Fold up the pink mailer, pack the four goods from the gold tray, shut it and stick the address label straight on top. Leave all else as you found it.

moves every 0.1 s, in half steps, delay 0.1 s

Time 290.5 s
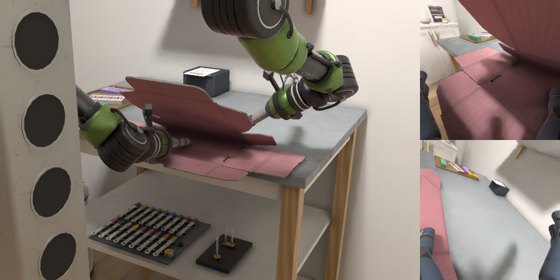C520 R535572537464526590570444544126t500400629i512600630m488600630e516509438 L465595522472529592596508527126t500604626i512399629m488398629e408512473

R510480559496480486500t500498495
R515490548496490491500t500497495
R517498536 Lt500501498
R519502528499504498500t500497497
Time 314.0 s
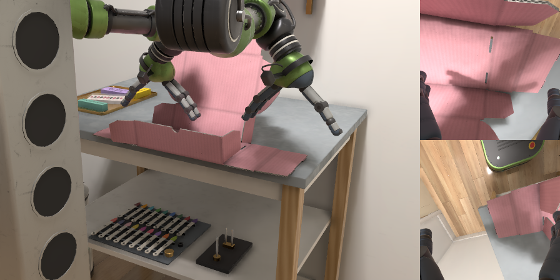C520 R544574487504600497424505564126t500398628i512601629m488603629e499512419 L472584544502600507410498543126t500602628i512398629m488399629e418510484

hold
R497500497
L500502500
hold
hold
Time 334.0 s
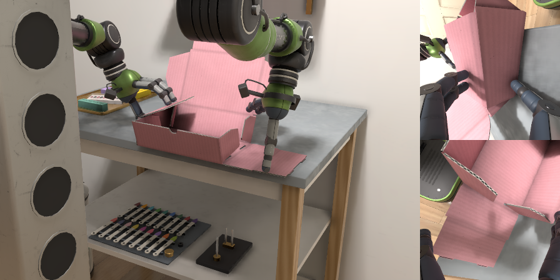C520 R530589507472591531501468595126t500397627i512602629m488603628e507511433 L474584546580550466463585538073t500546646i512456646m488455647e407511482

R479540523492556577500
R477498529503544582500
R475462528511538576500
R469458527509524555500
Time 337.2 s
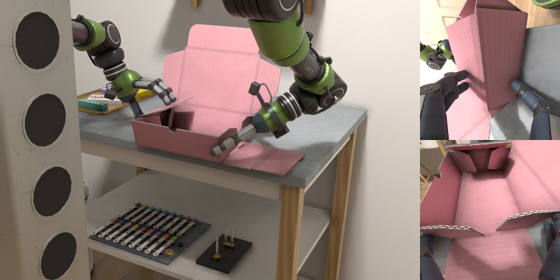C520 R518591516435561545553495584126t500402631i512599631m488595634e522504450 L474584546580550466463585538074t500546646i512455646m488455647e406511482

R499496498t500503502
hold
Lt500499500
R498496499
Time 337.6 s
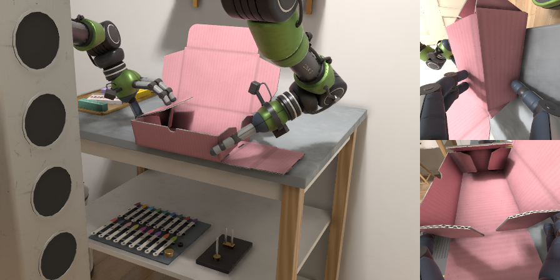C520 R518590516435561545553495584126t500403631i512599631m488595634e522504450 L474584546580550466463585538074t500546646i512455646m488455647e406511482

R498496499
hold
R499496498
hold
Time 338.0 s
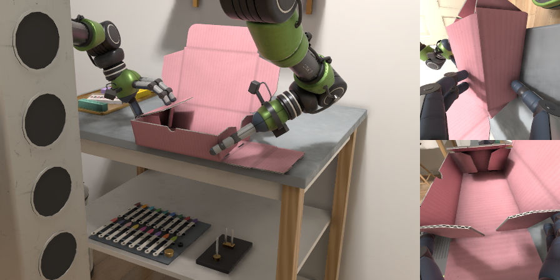C520 R518590516435561545554495584126t500403631i512599631m488595634e522504449 L474584546580550466463585538074t500546645i512455646m488455647e406511482

R497496497
Ri500495504m500499500
hold
R499498498 Li500502500
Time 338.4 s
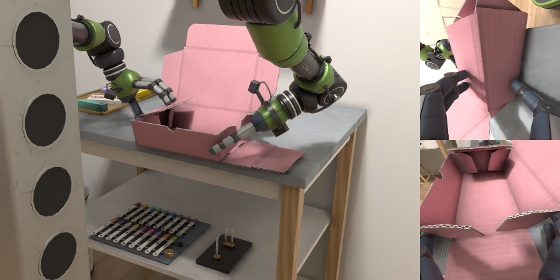C520 R518589515435561545554495584126t500403631i512599631m488594634e521505448 L474584546580550466463585538074t500546645i512455646m488455647e406511482

hold
Ri500494504
hold
hold
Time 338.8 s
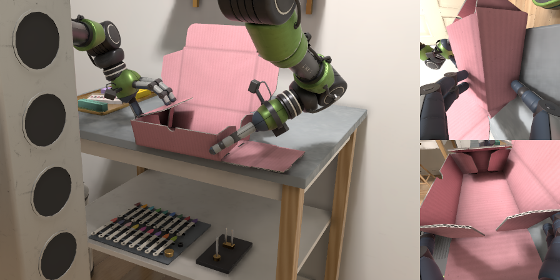C520 R518589515435561545554495584126t500403631i512598632m488594634e521505448 L474584546580550466463585538074t500546645i512455646m488455647e406511482

Li500502501
Lt500499500
hold
hold
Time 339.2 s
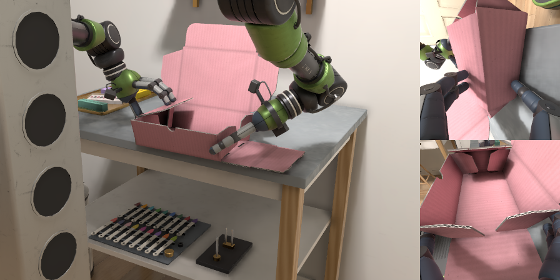C520 R518589515435561545554495584126t500403631i512597632m488594634e521505448 L474584546580550466463585538074t500546645i512455647m488455647e406511482

R498498499
hold
R496496499
hold
R496496499
hold
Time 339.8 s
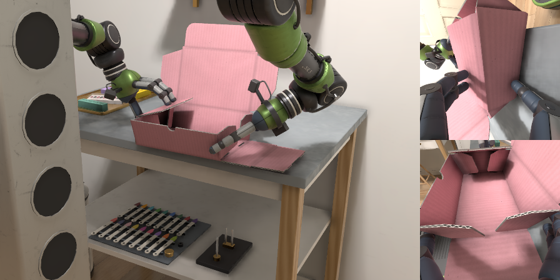C520 R518589515435561545554495584126t500403631i512597632m488594634e521505448 L474584546580550466463585538074t500546645i512455647m488455647e406511482

Li500501500
R498496499
hold
hold
hold
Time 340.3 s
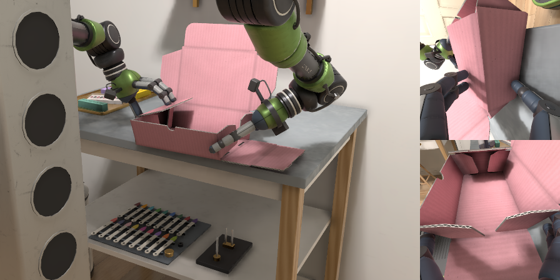C520 R517589515435561545554495584126t500403631i512597632m488594634e520505447 L474584546580550466463585538074t500546645i512455647m488455647e406511482

R498496499
hold
Li500502500
hold
R498498499
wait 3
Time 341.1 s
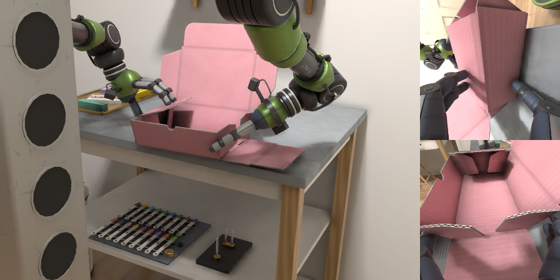C520 R517588516435561545554495584126t500403631i512597632m488594634e520505447 L474584546580550466463585538074t500546645i512455646m488455647e406511482

R498496499
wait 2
R496498499
R496498499t500503502m500499500
R496496499
hold
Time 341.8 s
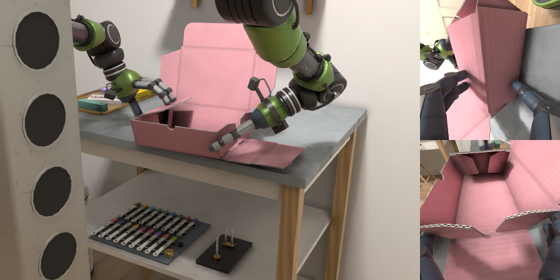C520 R517588516435561545554495584126t500403631i512597632m488593635e520506447 L474584546580550466463585538074t500546645i512455646m488455647e406511482

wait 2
R498498499
hold
R498496499
Lt500498501
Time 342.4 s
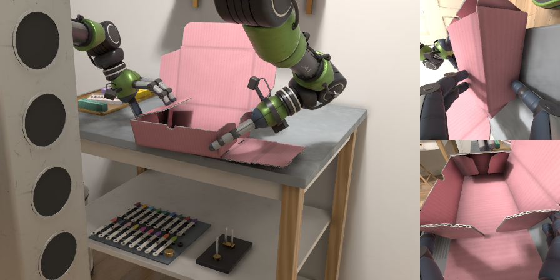C520 R517587516435561545554495584126t500404631i512597632m488593635e520506447 L474584546580550466463585538074t500546645i512455646m488455647e406511482

R496496499
Li500502501
Lt500498500
hold
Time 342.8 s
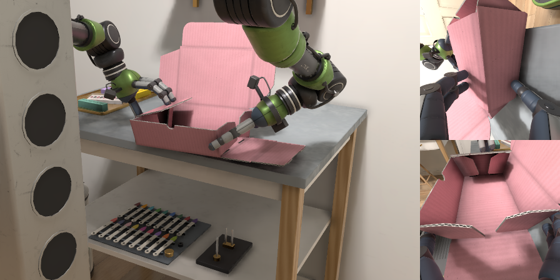C520 R517587516435561545554495584126t500404631i512597632m488593635e519506446 L474584546580550466463585538074t500546646i512455647m488455647e406511482

hold
R498498499
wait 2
R496498499
Lt500499499
R496496499
Li500503500
hold
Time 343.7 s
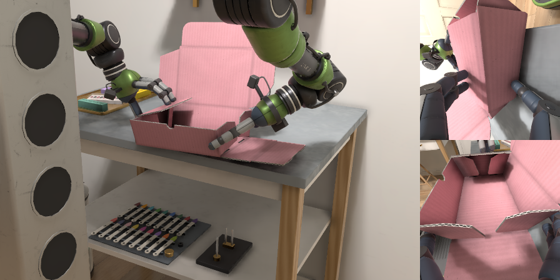C520 R517587516435561545554495584126t500404631i512597632m488593635e519506446 L474584546580550466463585538074t500546645i512455647m488455647e407511482

hold
R498496499
Lt500498501
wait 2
R498496499
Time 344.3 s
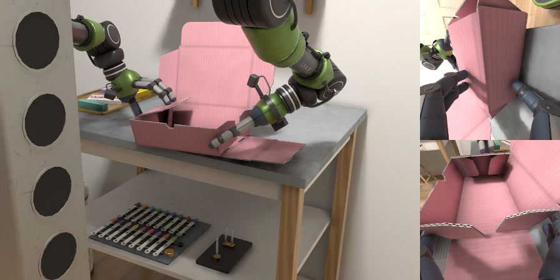C520 R517586516435561545554495584126t500404631i512597632m488593635e519506446 L474584546580550466463585538074t500546646i512455647m488455647e407511482

hold
hold
Ri500495503
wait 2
R499504498 L501502498500500500500
R499510498 L500502500499500498500
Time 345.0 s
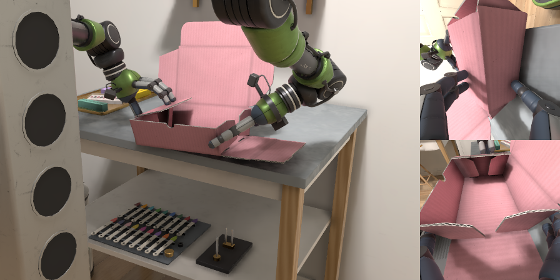C520 R517586516435561545554495584126t500404631i512596632m488593635e519506446 L474584546580550466463585538074t500546646i512455647m488455647e407511482

R499516498t500503502i500494504m500498501 L498502501i500503500
R501518498 L498502501499500498500
R501518496t500504502 L497502503499502498500t500499500
R501516496t500504503i500495503m500498501 L497502503497502495500i500504500
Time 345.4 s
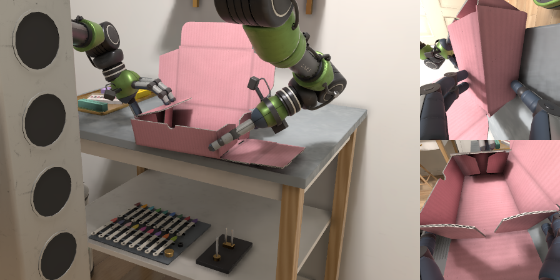C520 R517588515435561545554495584126t500405632i512595633m488591635e520506447 L473584546580549466464585537074t500545646i512454647m488455647e407511483

R501512498i500495503
Rt500504503i500494503m500497502
Rt500504503i500495503m500497502 L500500500500500500500
Rt500506504i500494503m500496503 Lt500501500i500505500
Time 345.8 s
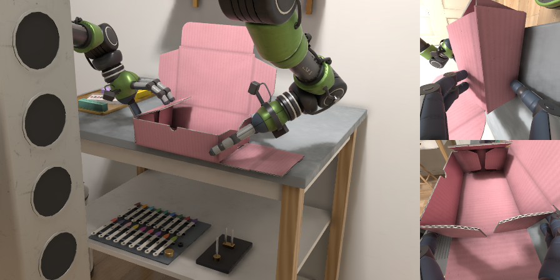C520 R518590515435561545554495584126t500407634i512591635m488590636e521505448 L473584547581547464466587536073t500545646i512454646m488455647e407511484

Rt500507504m500496502
Rt500507504i500494503m500496502 Li500506500
Rt500507504i500494504m500496502
Rt500506504i500493504m500496502
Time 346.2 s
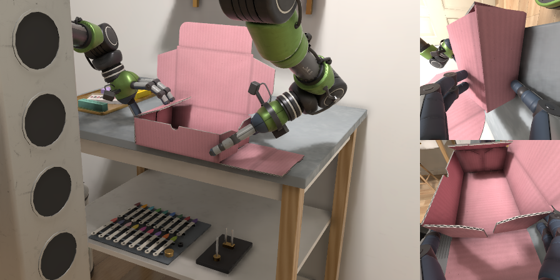C520 R518590515435561545554495584126t500411636i512589636m488585639e521505449 L473584547581547464466587536074t500545646i512454646m488455647e407511484

Rt500506503i500493504m500496502 Lt500501500
Rt500507504i500493504m500496502
Rt500508504i500493504m500495503
Rt500508504i500493504
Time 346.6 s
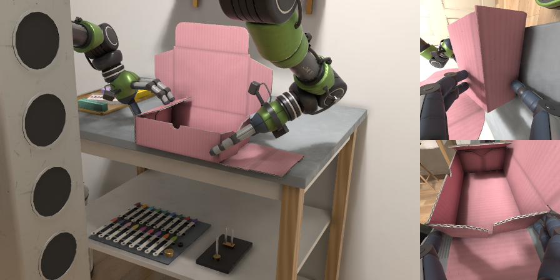C520 R518590515435561545554495584126t500415639i512585639m488581641e521505449 L473584547581547464466587536074t500546645i512455646m488455647e407511485

Rt500509504i500492504m500495502
R498498499500500500500t500509504m500493503
Rt500510504i500491504m500492503 Li500505501
Rt500514507i500487507m500487506
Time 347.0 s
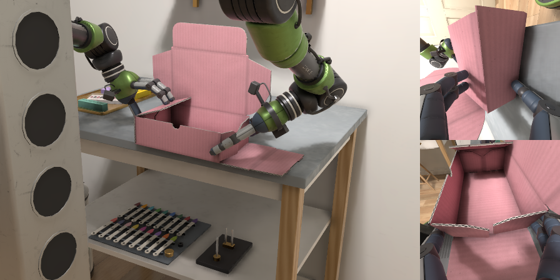C520 R518590515435561545554495584126t500417640i512584640m488578643e521505449 L473584547581547465466587536074t500546645i512455646m488455647e407511485

Rm500486506
R499500498t500508504i500492504m500492504 L504502495506498508500t500495500i500502500m500505500
Rt500501500i500499500m500500499 L511508491517496528500i500500499
Rt500499498i500501498m500503498 L517512490525492545500t500495500m500505500
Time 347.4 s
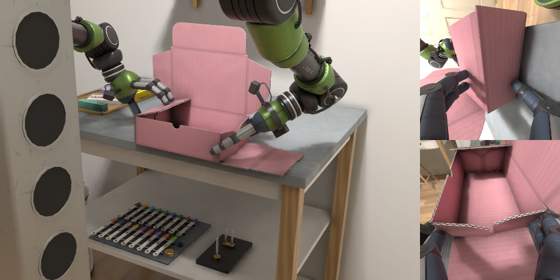C520 R518590515435561545554495584126t500417640i512584641m488577644e521505449 L473584547580549465464585537072t500545645i512456647m488457647e407511484

Rt500498497i500503497m500504498 L519512491528492548500t500500501m500505500
Rt500496497i500504497m500504499 L516512494526492541500t500497500i500504500m500503500
Rt500494496i500506496m500505498 L511512497521492535500t500495500i500507501m500504500
Rt500493497i500506497m500509495 L509512498520492533500t500494499
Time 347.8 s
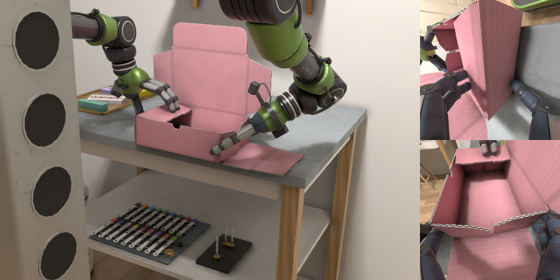C520 R517590515435561545554495584126t500414637i512587637m488582642e521505449 L475587546567570476444569546068t500543646i512455646m488460647e406511479

Rt500496498i500505497m500509494 L507514498520492533500t500494499i500507500m500505499
Rt500500501m500506496 L507514498520494533500t500495500i500507500m500506500
Rt500501501m500502498 L505512497520494533500t500496500i500507500m500506500
L504512499520494533500t500496500i500506500m500506500
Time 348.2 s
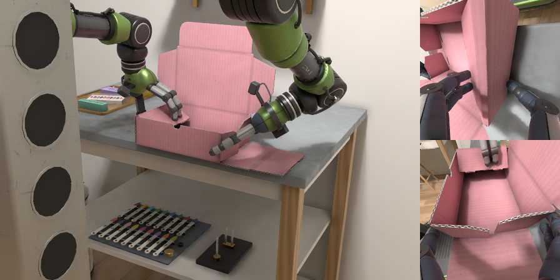C520 R518590515435561545554495584126t500410635i512593634m488590637e521505449 L476589546554583486431553549057t500537645i512461646m488464646e407511479

Ri500498501 L502510499520494531500t500495500i500506500m500506500
Ri500496503 L502510501518494530500t500495500
L502510501518494530500t500495500i500505500m500505500
L501510502518494530500t500495499i500506499m500506499
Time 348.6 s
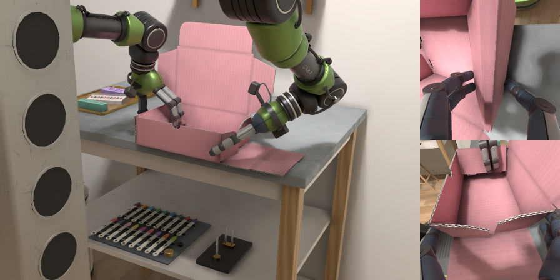C520 R518590515435561545554495584126t500410636i512592635m488590636e521505449 L476591546540592496422536552048t500532645i512465647m488469646e409511479

Ri500497502 L499510502517494528500t500494499i500506499m500507499
Ri500497502 L499508502516494525500t500494499i500507499m500507499
Ri500497502 L498508501514494525500t500494499i500506499m500506499
Ri500497502 L498506501514494523500t500493499i500506500m500507500
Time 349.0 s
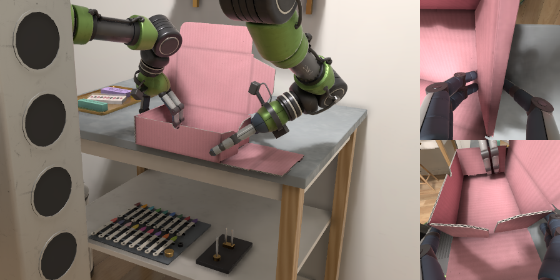C520 R518590515435561545554495584126t500410636i512591636m488590636e521505448 L476593547525597505416519551038t500527644i512471646m488474646e413511481

Ri500497502 L497506503513496520500t500492498i500506499m500507499
Ri500497502 L495502503510496515500t500492498i500506499m500507499
L495502503505498510500t500491498i500506499m500507499
Ri500497501 L493502502t500492498i500506499m500507498
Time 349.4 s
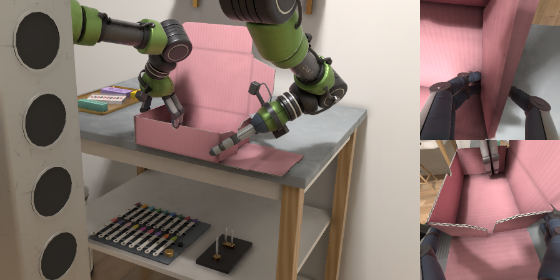C520 R518590515435561545554495584126t500410636i512589637m488590636e521505448 L475594548514598512414507550027t500522643i512477645m488479645e416510483

L493502502t500491498i500507499m500507498
L491502504t500490497i500508499m500508498
L491502504t500490497i500508499m500508498
Ri500499500 Lt500490497i500507499m500509498
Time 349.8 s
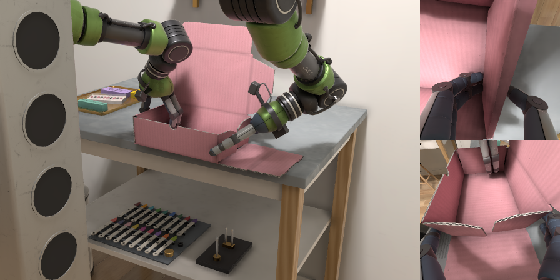C520 R518590515435561545554495584126t500410636i512588637m488590636e521505449 L474594548513598512413505550019t500518643i512481644m488483645e417510483

Ri500500501 Lt500489497i500507499m500509498
Ri500501500 Lt500489497i500507499m500509498
L498500499t500488496i500507499m500509498
Lt500488495i500507499m500510497
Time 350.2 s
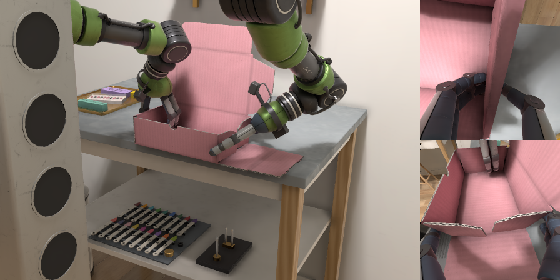C520 R518590515435561545554495584126t500410635i512589637m488590636e521505449 L473594549513598512413505550010t500514643i512487643m488487645e416510483

Lt500487495i500507499m500511497
Lt500487494i500507498m500510496
Lt500486494i500507499m500511496
Lt500485493i500508498m500512495
Lt500484493m500513495
Rt500493495i500508495m500507496 Lt500483492i500509497m500513494
R501496498t500492494i500509494 Lt500482492i500510497m500514494
